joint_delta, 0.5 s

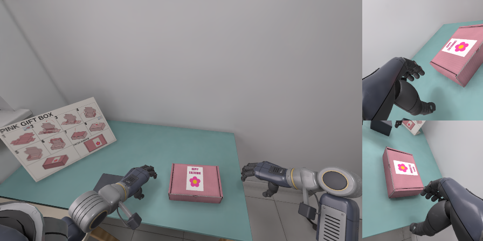R joints 64 22 -45 114 58 -103 -47, 395 -212 918, 5 8 -100, 55 83 9, 66, tips 15 6 125, 21 87 125, 4 88 126, -13 88 122, -27 88 109. L joints -51 -48 41 136 22 -44 8, 341 187 884, 25 -8 -97, -92 31 -26, 66, tips 15 -7 125, 21 -87 126, 4 -88 126, -13 -88 121, -27 -89 109. Torso joints 578. Base. Camera 115 15 1448, 74 13 -66, 17 -99 0

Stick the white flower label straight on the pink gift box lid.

done
